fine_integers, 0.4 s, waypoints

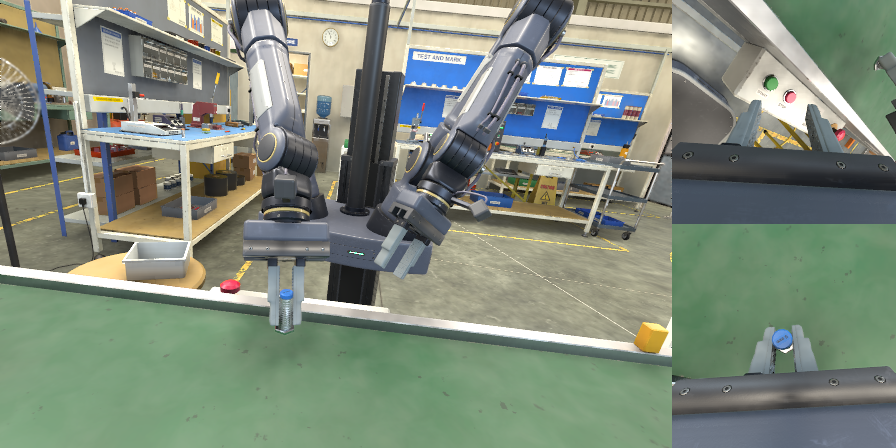R 565 54 838, 49 26 -83, 47 -88 0, 17. L 371 163 852, 41 -34 -85, 65 -55 53, 48. Camera 908 201 1089, -92 -25 -31, -29 95 10
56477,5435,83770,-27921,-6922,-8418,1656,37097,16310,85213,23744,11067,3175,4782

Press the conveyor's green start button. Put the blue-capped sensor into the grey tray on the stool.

53341,2118,87952,-27949,-6949,-8383,0,35978,17226,85780,23752,11055,3157,4982
